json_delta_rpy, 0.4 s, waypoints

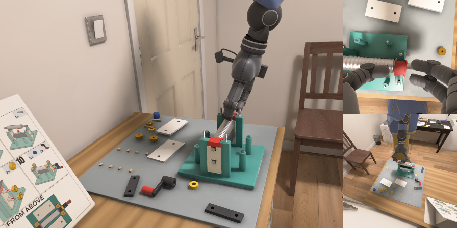R 664 -103 123, 27 -11 -96, -38 -93 -1, 37, tips 0 -30 159, 15 29 160, -15 29 160. Camera 778 612 429, 7 -92 -38, -100 -4 -8

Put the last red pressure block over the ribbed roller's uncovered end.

{"arm": {"position": {"x": 0.2, "y": -0.4, "z": -1.6}, "rotation": {"roll": -0.2, "pitch": -0.3, "yaw": -0.1}, "grip": 0.19, "thumb": {"thumb_x": 0.0, "thumb_y": 6.0, "thumb_z": 0.0}, "index": {"index_x": 0.0, "index_y": -5.0, "index_z": 0.0}, "middle": {"middle_x": 0.0, "middle_y": -5.0, "middle_z": 0.0}}}
